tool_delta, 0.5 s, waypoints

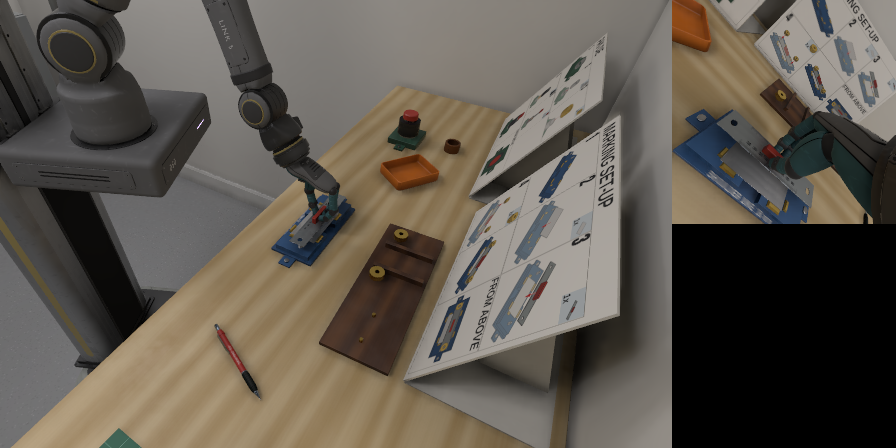R -8 492 580, 0 100 -1, 87 0 -49, 4, tips 13 29 104, 17 46 105, 3 47 105. Camera 539, 3 67 74, 100 -4 0

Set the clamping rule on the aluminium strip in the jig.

R500500512500500500496t501508498i500494498m500498499
